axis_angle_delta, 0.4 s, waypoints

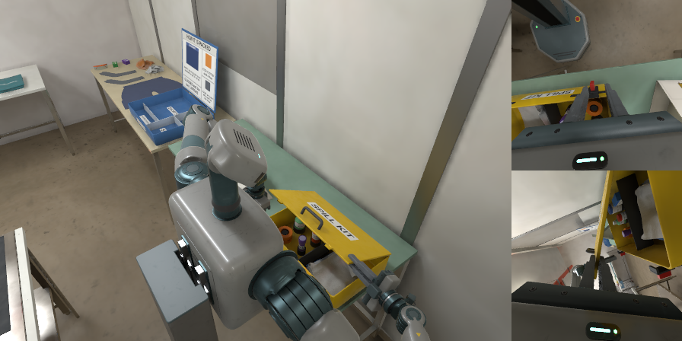R 455 -92 1134, 14 99 -8, -50 0 -87, 9. L 344 318 1035, 0 0 -100, 1 100 0, 40. Base. Camera -180 -486 2094, 43 65 -63, 82 -57 -4

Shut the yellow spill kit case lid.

right position: -2.9 0.1 -6.5; rotation: -0.02 -1.00 0.00 14.3; gripper: 1.0
left position: 0.0 0.0 0.0
base: 0.0 0.0 0.0
